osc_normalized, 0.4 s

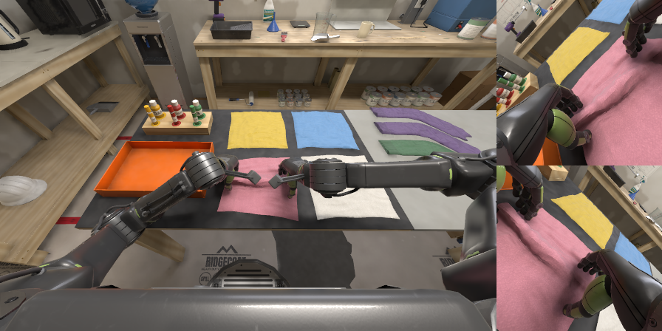R 392 -128 21, 1 1 -100, 99 17 1, 75, tips 15 2 125, 21 91 126, 4 92 126, -13 92 122, -28 93 108. L 405 55 22, 2 -1 -100, -98 18 -2, 45, tips 15 -17 125, 21 -77 125, 4 -77 125, -12 -78 122, -28 -80 109. Base. Head 0 52. Camera 97 -1 496, 61 0 -79, 0 -100 0

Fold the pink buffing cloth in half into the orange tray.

[0.013, 0.005, -0.031, 0.000, 0.000, 0.000, -0.56, 0.000, 0.000, 0.000, 0.000, 0.000, 0.000, 0.000, 0.000, 0.000, 0.000, 0.000, 0.000, 0.000, 0.000, 0.000, -0.002, 0.001, -0.033, 0.000, 0.000, 0.000, 0.07, 0.000, 0.000, 0.000, 0.000, 0.000, 0.000, 0.000, 0.000, 0.000, 0.000, 0.000, 0.000, 0.000, 0.000, 0.000, 0.000, 0.000, 0.000, 0.000, 0.000]
